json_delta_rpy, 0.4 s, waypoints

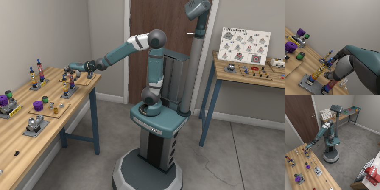R 284 -456 134, 23 -49 -84, 34 -77 54, 24, tips 15 19 124, 15 73 125, 6 43 74. Base. Camera 968 583 790, -68 -49 -54, -61 79 6

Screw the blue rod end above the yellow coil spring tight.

{"arm": {"position": {"x": 15.3, "y": 0.1, "z": 0.2}, "rotation": {"roll": -0.2, "pitch": 0.4, "yaw": 1.5}, "grip": 0.24, "thumb": {"thumb_x": 0.1, "thumb_y": 0.1, "thumb_z": 0.0}, "index": {"index_x": 0.7, "index_y": -1.3, "index_z": 0.7}, "middle": {"middle_x": 0.4, "middle_y": -0.2, "middle_z": -0.4}}}
